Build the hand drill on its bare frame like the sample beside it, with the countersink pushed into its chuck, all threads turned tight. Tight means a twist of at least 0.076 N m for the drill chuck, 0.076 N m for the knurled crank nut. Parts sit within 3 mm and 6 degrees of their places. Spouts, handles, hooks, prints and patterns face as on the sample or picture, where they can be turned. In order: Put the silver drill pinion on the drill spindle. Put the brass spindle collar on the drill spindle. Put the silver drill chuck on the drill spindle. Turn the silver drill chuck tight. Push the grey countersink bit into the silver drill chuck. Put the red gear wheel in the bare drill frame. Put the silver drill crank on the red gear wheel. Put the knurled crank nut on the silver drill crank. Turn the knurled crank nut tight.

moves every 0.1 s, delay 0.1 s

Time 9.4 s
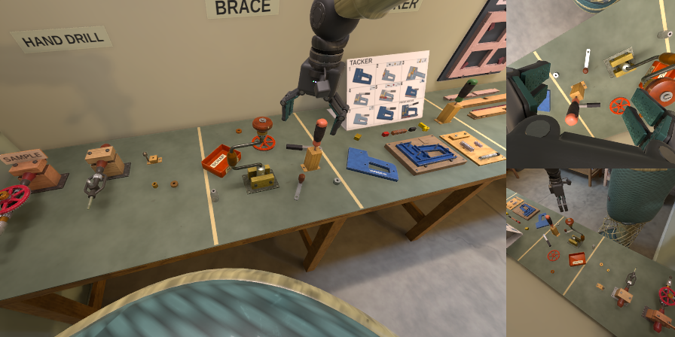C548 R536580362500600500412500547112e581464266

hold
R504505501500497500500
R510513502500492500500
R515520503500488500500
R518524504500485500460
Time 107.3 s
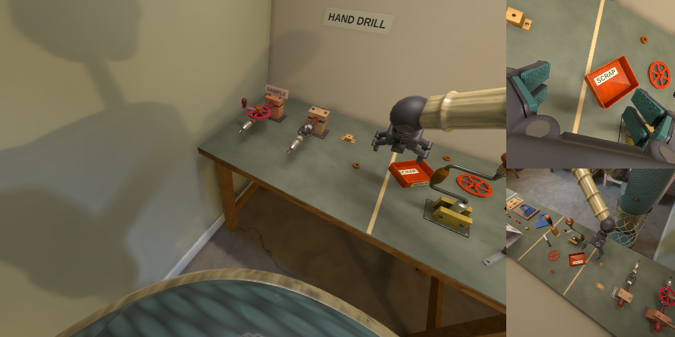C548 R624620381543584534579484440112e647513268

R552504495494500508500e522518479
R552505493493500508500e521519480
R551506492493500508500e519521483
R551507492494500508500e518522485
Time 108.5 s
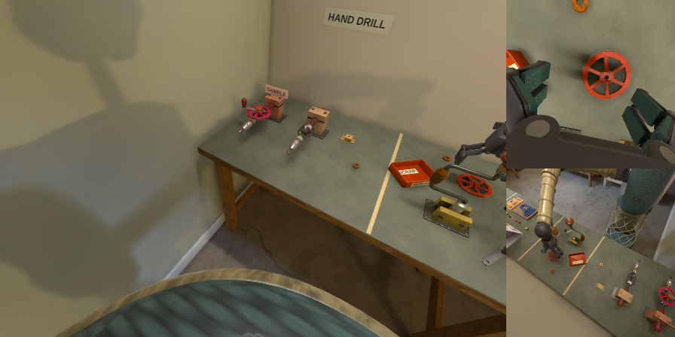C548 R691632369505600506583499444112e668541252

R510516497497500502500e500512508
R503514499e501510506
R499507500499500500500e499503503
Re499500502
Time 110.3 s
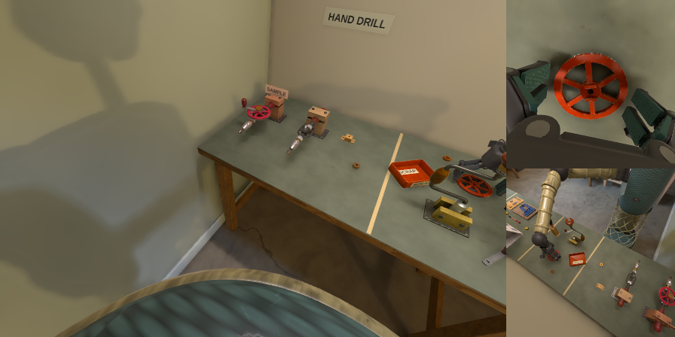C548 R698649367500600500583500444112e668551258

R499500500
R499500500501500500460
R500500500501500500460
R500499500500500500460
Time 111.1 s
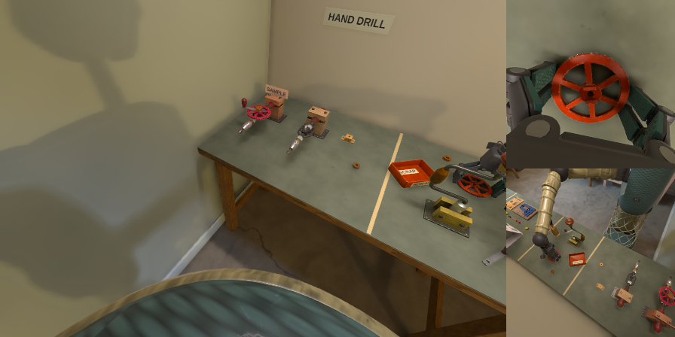C548 R698650367500600501583501444101e668552258

hold
hold
hold
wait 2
R498489500e501497497
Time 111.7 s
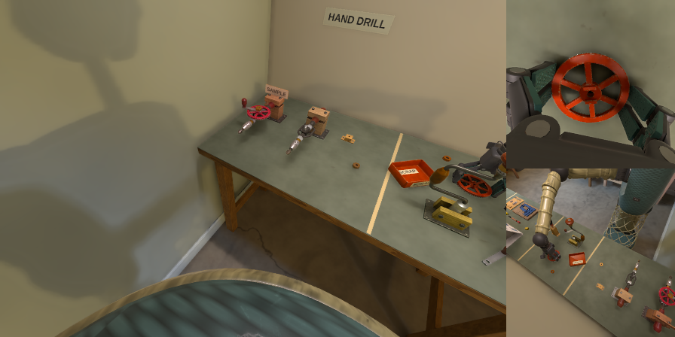C548 R698650367500600500583501444101e668552258

R494479502500501500500e500492496
R483473506e498487499
R471472511500502500500
R461475515500502500500
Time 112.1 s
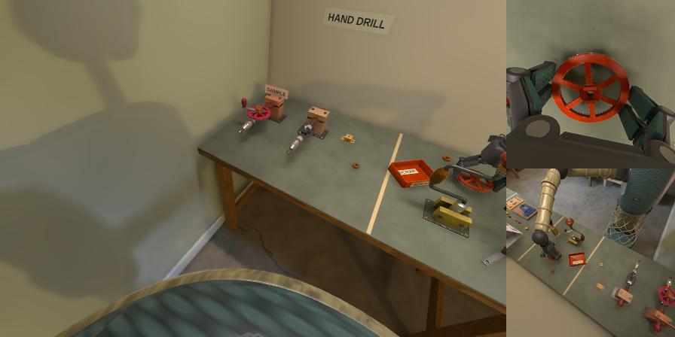C548 R693642369500600501582501443101e668549257

R455478517500502501500
R451481518e490486511
R451483518501502501500e491489512
R451486518e489488514
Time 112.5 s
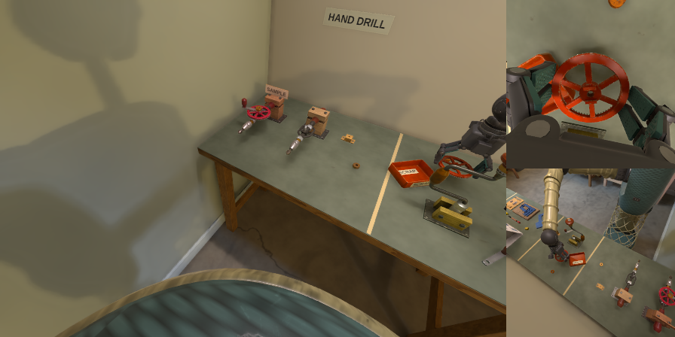C548 R673633377499600501580501440101e664541261

R451486518500502501500e487488517
R450487518e486489518
R450488518500501501500e485489519
R450488518501501501500e484489519
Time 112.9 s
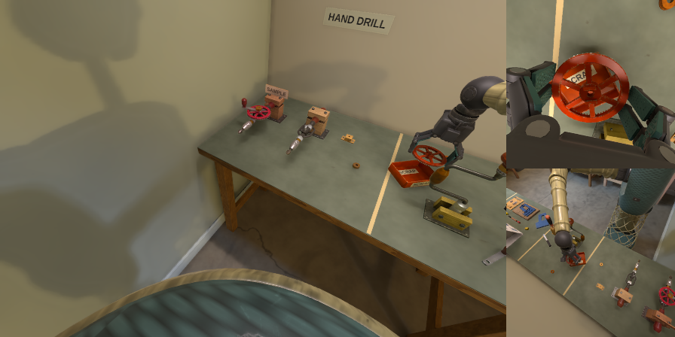C548 R652628385498600501579502438101e658536268

R450488518500502500500e483490520
R450489517500502500500
R450489518
R450490518500501500500
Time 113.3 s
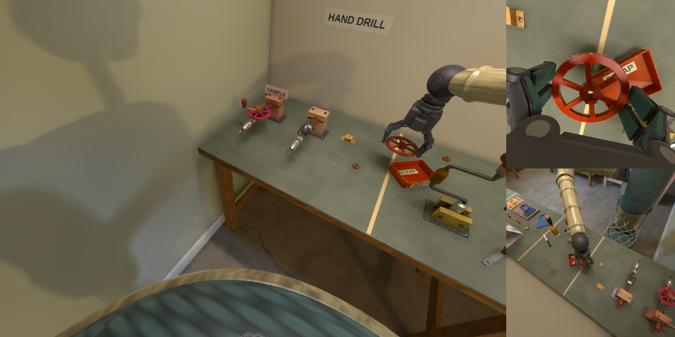C548 R629624393498600502577503436101e651531277

R450490518500502500500e478494523
R450491517
R450491517500501501500
R450491518500502500500
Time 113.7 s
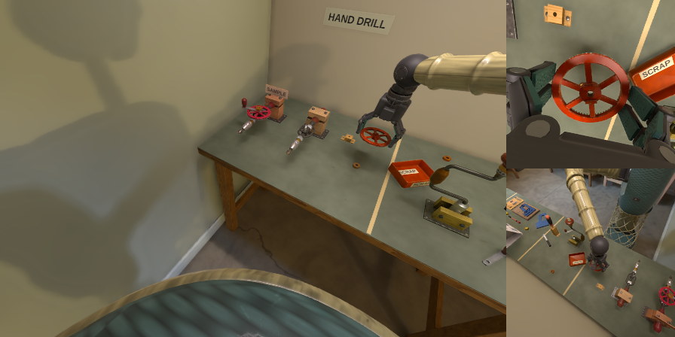C548 R607620400498600501576502434101e640527287

R449492518500502500500e472496524
R449492518500502500500e472499524
R450493517500502500500e470498524
R450493517500502499500e467497523
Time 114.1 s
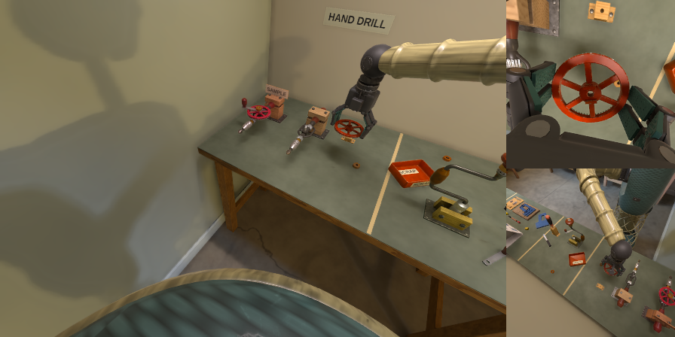C548 R585617409498600501573502432101e628525298

R450493517500502499500e466499523
R453494517
R457496515500502500500
R463498513500502500500
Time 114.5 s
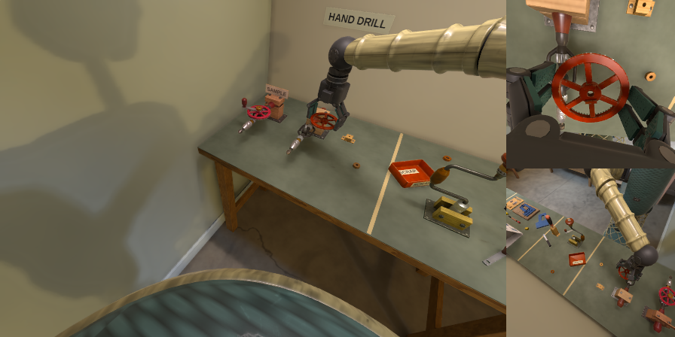C548 R564614416499600500572501430101e613525309

R471499510500501500500
R481502506500501500500
R489504504
R495508502
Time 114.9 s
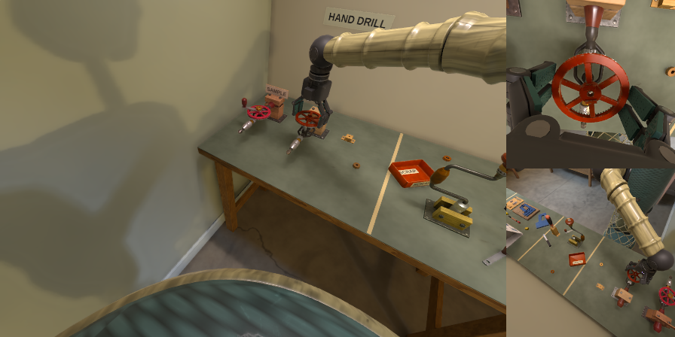C548 R553615420500600500570500428101e602526315

R498509500e501507503
R500506499
hold
hold
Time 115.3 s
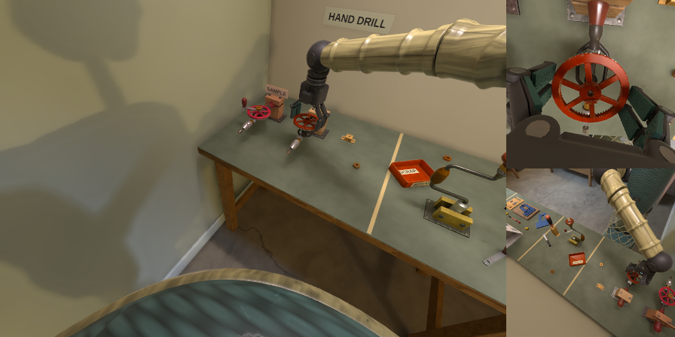C548 R552619420500600500570500428101e602528316

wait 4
R500499499
hold
hold
hold
R500502500
R501505500
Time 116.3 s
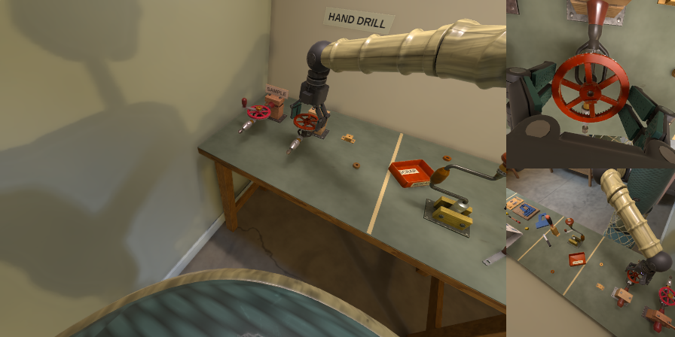C548 R552619420500600500570500429101e602528316

R501506500
R500505500
R500505500
R500505500
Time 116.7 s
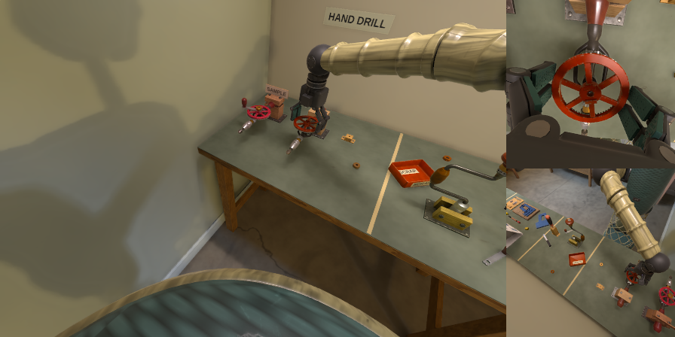C548 R552621420499600500570500428101e602529316

R500504500
hold
R500498499500501499500
hold
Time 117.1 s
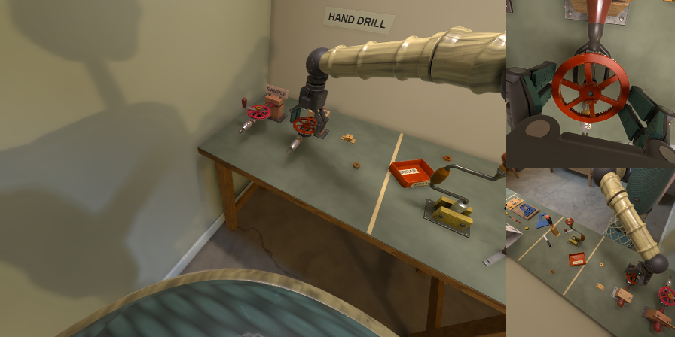C548 R552623420499600500570500429101e602530317

hold
R500505500
R500511500
R500512500
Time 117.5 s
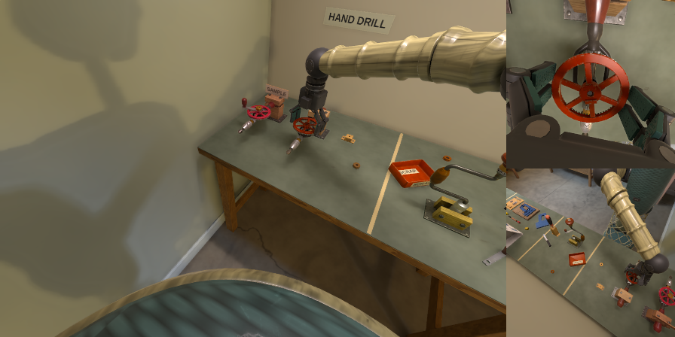C548 R552624420500600500569500428101e602530317

R501510500
hold
hold
R501501499500500500510
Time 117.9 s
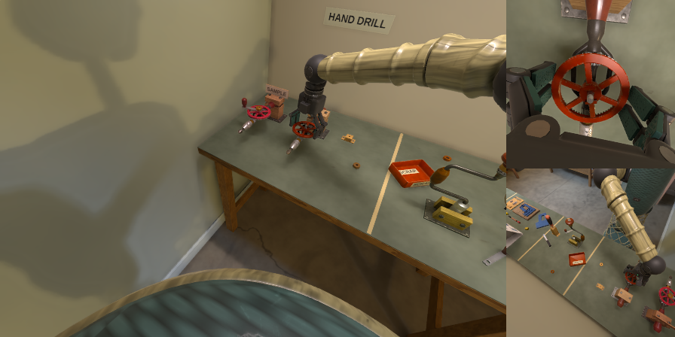C548 R552628420500600500569500428101e601532318

hold
R500500500
hold
R499498500
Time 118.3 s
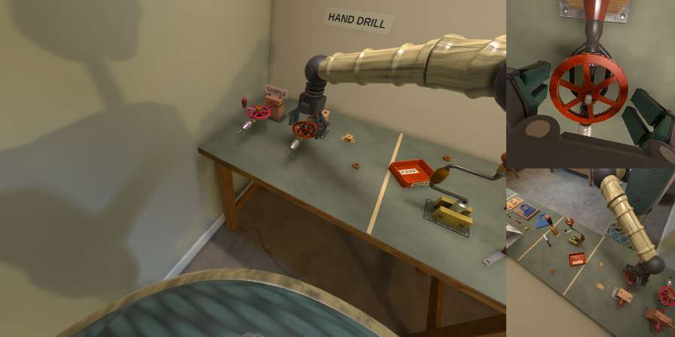C548 R552628420500600500569500428111e601532318

R500491498500502500500
R502482496500506500500e504491495
R506479490500512500500
R510482483499517500500
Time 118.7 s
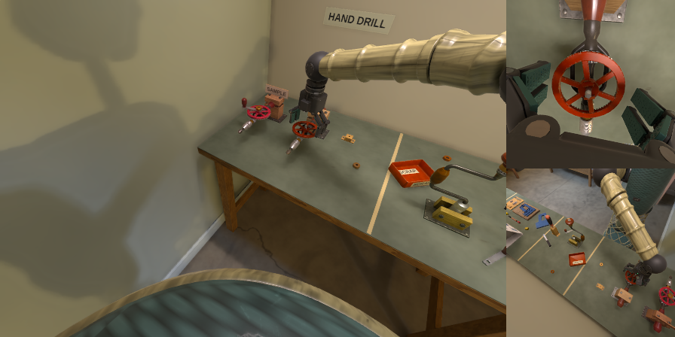C548 R553624420500600500566500425111e602530316

R514486477499518500500
R515489475500518499500
R516491473500519499500
R517492472499519500500
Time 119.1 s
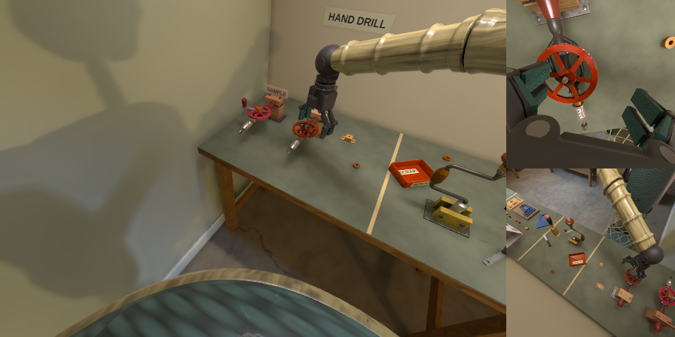C548 R558618411501600500544500410111e607519309

R518493472499519500500e517481478
R518494471499519500500e516482478
R519495470499519499500e513480477
R518496470499518499500
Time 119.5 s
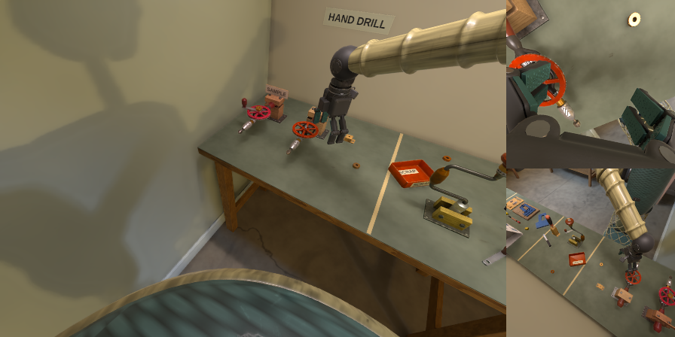C548 R566615398501600500515499401111e614510299

R519497470500518499500
R520497469500519500460
R519498469499519500460
R520499469499518499460e510484476
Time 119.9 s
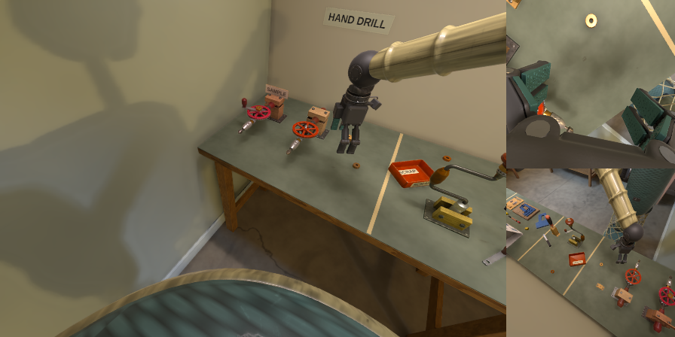C548 R574614384501600500487500401111e619501288

R520500469499518499466
R521500469500519500500
R521500468500519500500
R521501468499518499500
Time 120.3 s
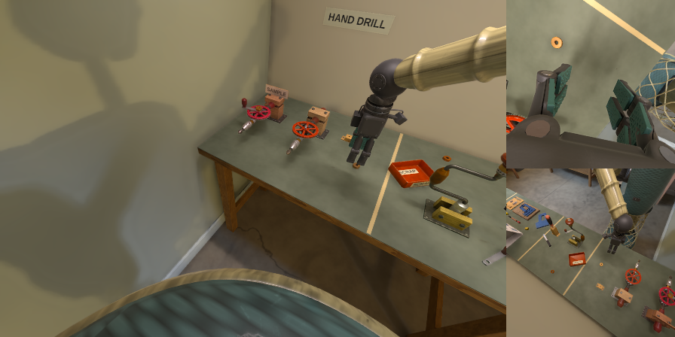C548 R584614370501600499459500409066e623493277

R521502469499518499500e505487476
R522503470500519499500e506488476
R523503469500519499500
R522503469500519500500
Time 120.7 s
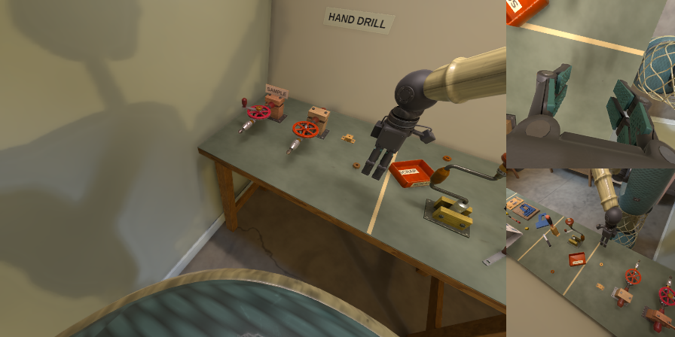C548 R593615357502600499434500425066e625487266

R522504470500518500500
R523504471499518499500
R524504471499519499500e502491479
R524504471500519499500
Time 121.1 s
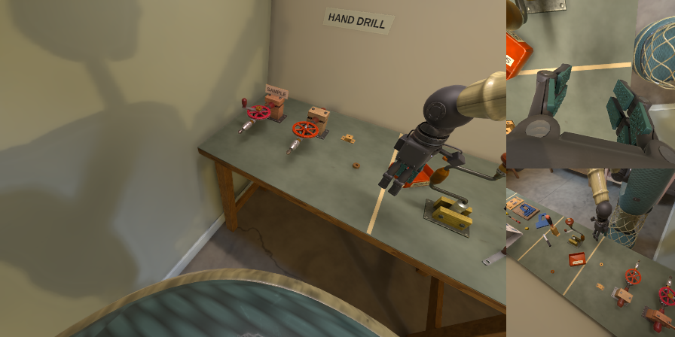C548 R603617343502600499416501446066e626482255

R525505472500519499500
R525505473500519500500
R525505474500518500500
R526505475500518499500e502495484
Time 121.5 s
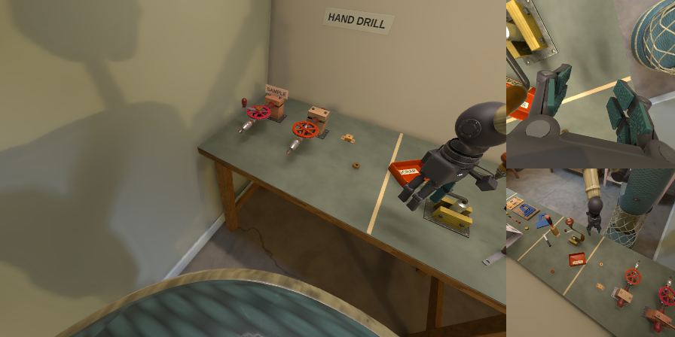C548 R615619331501600499404501474066e627478246

R527505476500519499500
R527505477500519499500
R528505479500519499500
R529504481500519500500
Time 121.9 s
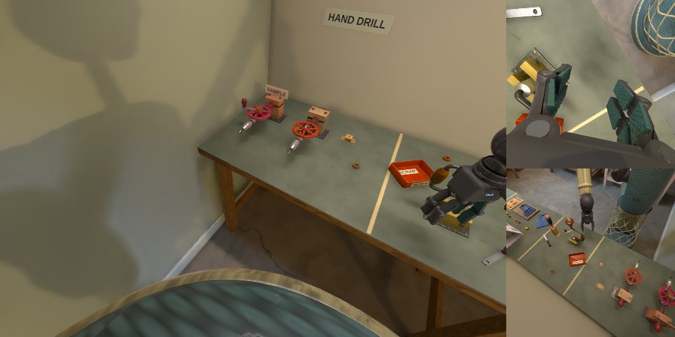C548 R627622320501600499400501502066e628476239

R530504483500518500500e505500489
R531504484500518499500e504501491
R531503486500519499500
R531503489500519500500
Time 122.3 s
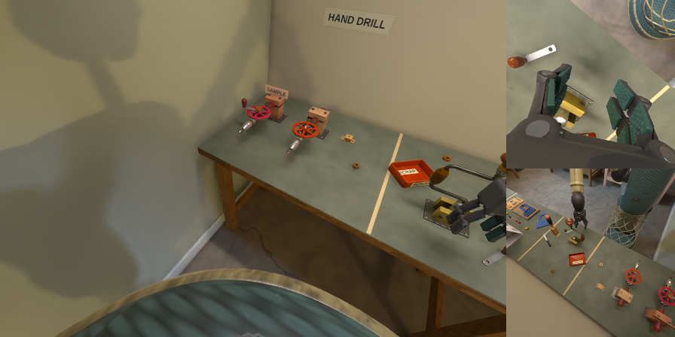C548 R640624312501600499405501530066e630476234

R533503491500519500500
R534503492500519499500
R533502494500519499500
R532501496500518500500e507506500
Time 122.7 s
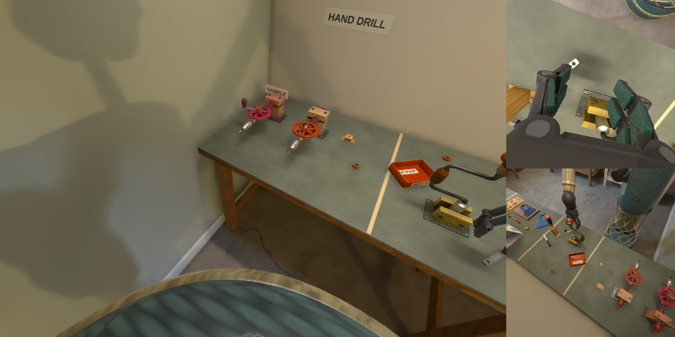C548 R655625307500600499418501557066e632477232

R532502498500518500500e509507500
R531503499500519500500
R527503500500518500500
R521502501500516499500
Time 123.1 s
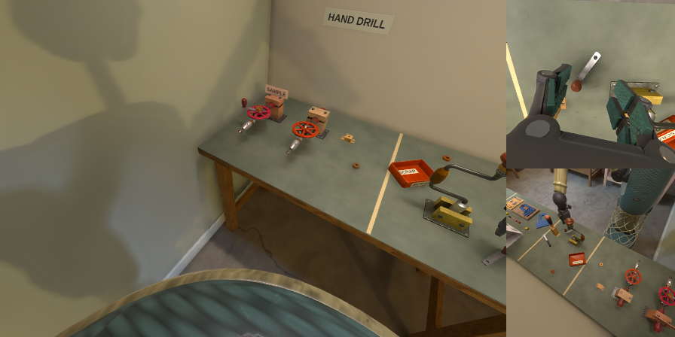C548 R669626306499600499438500578066e635480233

R515503501500513499500
R508504501500510499500
R503507501500506500500
R500509500
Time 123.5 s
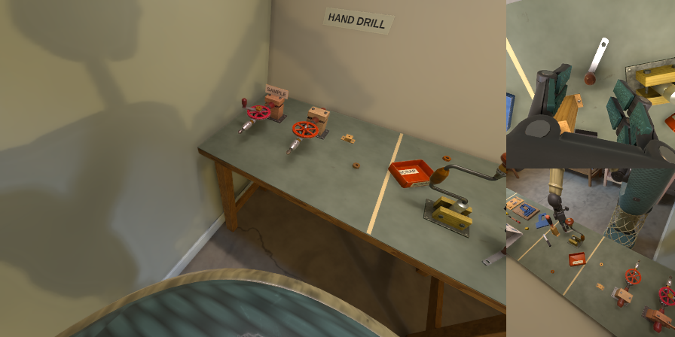C548 R676628306500600500455500589066e636482236

R500506500
hold
hold
hold
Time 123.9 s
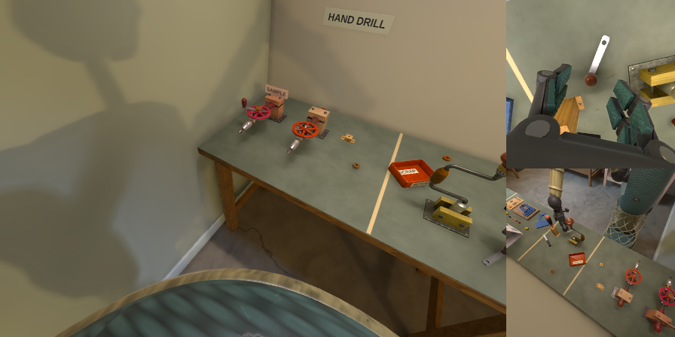C548 R677630307499600500457500590066e637483238

R499500500
hold
R499500500
hold
R499500501
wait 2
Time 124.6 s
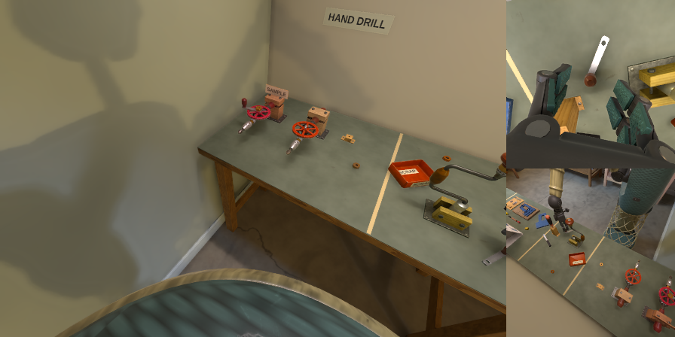C548 R677631307499600500457500590066e637483238

R500507500501500499478
R500515500
R500521500
R501522501e509512509
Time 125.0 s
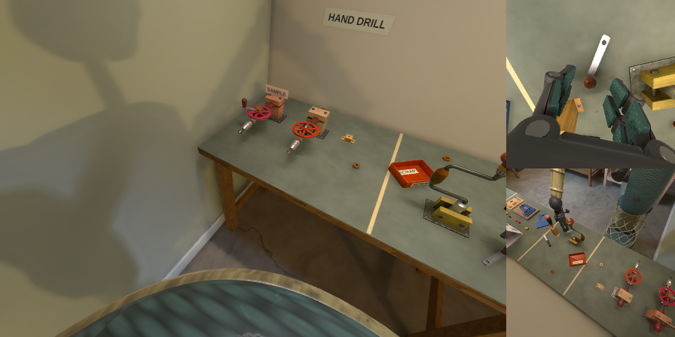C548 R677634307500600500457500590044e638484240

R500519500e508511508
R500514500e505508507
R499508500e503505504
hold
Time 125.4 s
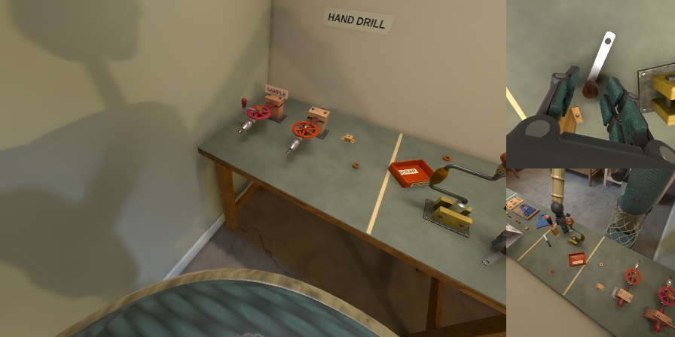C548 R677643307500600500457500590044e640489244

hold
R499499500500500500460
R500499500500500500460
R500499500500500500462
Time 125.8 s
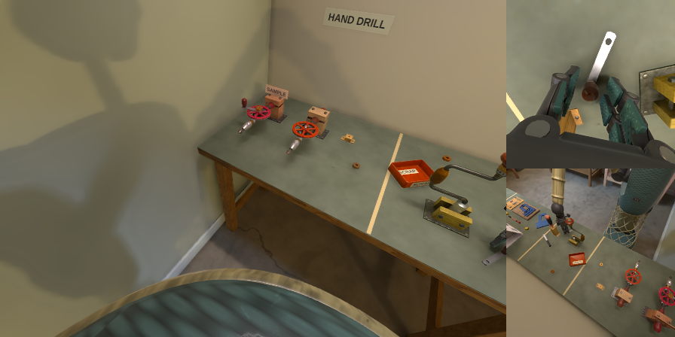C548 R677643307500600500457500590038e641489244

hold
hold
hold
hold
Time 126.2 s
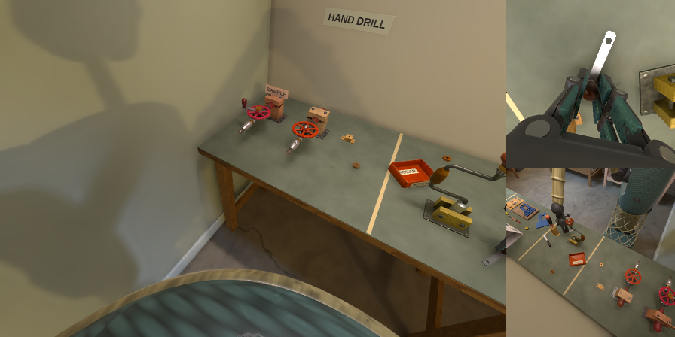C548 R677643307500600500457500590019e641489244

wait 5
R498491500500498500500
R493482500500495500500
R479479499500490499500
R465480498499485499500
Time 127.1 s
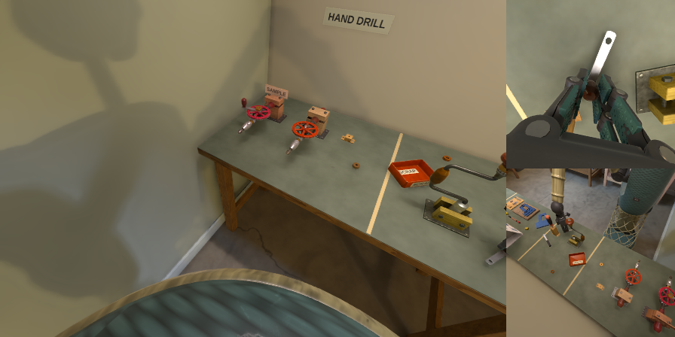C548 R676640307500600501453500588019e639487242

R455482501499483500500e482481493
R450484504499482500500e482483496
R449487507499482500500e480485502
R448488512499482500500e481488505
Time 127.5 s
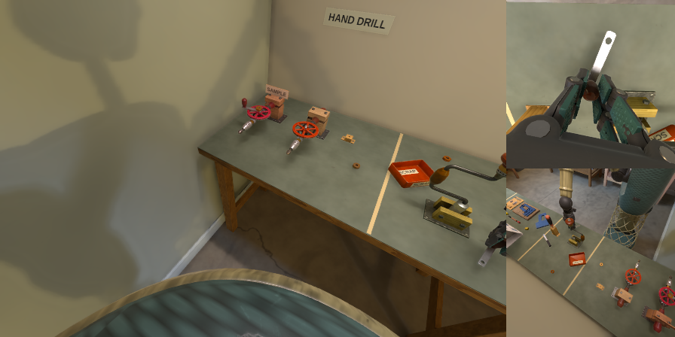C548 R658632307502600500433501574019e631478240

R449489518499482501500e483491508
R451489521499481501500e485493511
R453490526499481501500e488496512
R456490529500482501500e490499514
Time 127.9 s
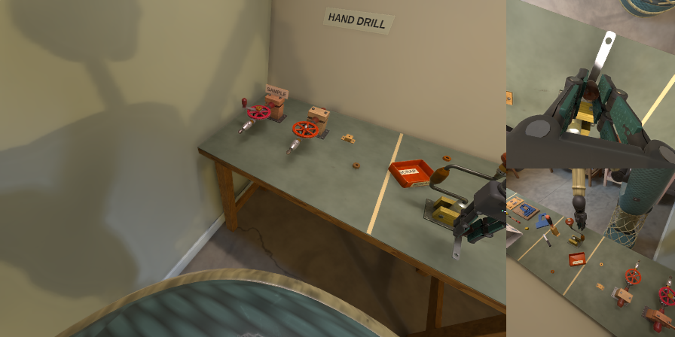C548 R635627314502600499415503552019e622473244

R458490532500482501500e492501517
R459490535500481501500e494503519
R461491538500481501500e495506521
R463492539500482501500e496509522
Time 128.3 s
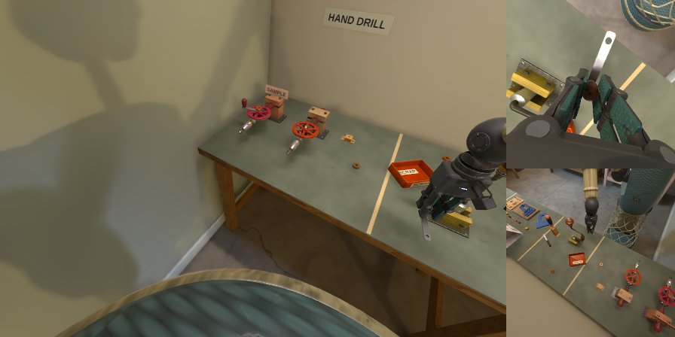C548 R616623328502600499404503526019e616473252

R464491540500482501500e495510523
R464491541500482501500e495511525
R466491542500482500500e495512526
R467493542500483500500
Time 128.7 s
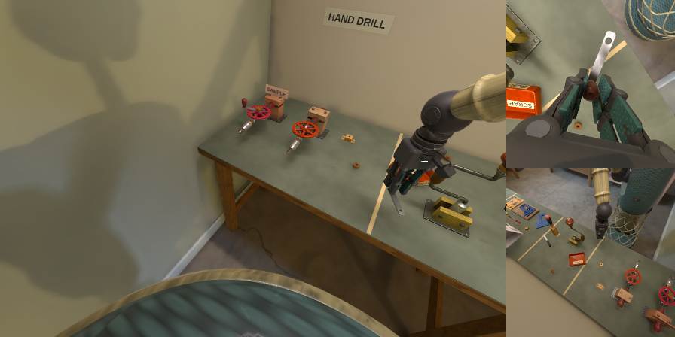C548 R600619346502600498400502499019e614476262

R467493542500483501500
R467492542500483501500
R467492543500483501500
R468493543501483501500e493519529
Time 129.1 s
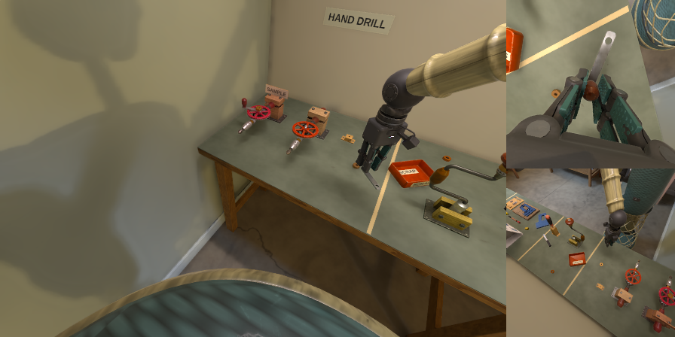C548 R586615364503600498404502472019e610482275

R468494543501483501500e493520528
R468493543501483501500e489520530
R467493543501484501500e486520530
R467494543500484501500e484522530
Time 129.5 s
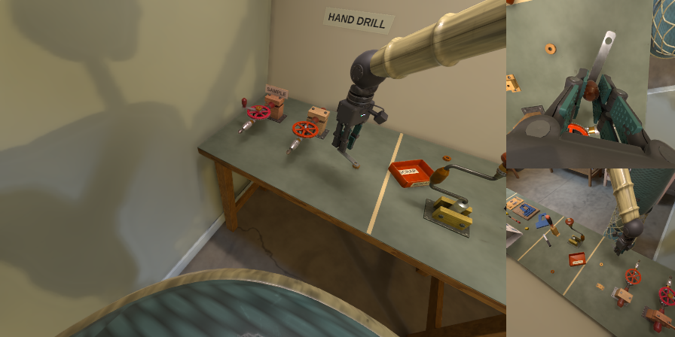C548 R571612383502600498415501448019e605491288

R468494542500484501500e482523530
R467494543501484501500e481524530
R466495543501483500500e479526530
R466496542501483500500
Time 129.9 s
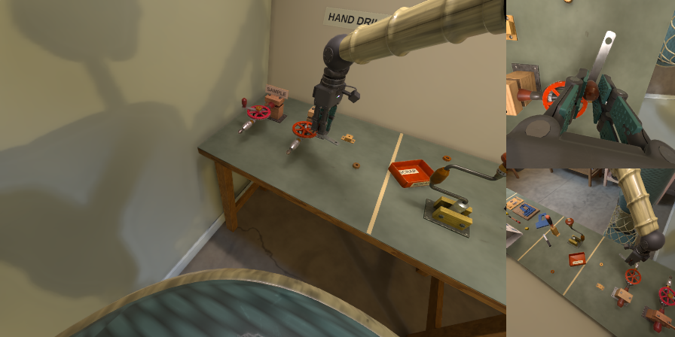C548 R557609402501600498430499429019e597501302

R467497541501483501500
R469497538501484501500
R474499531502485501500
R480501524502487500500
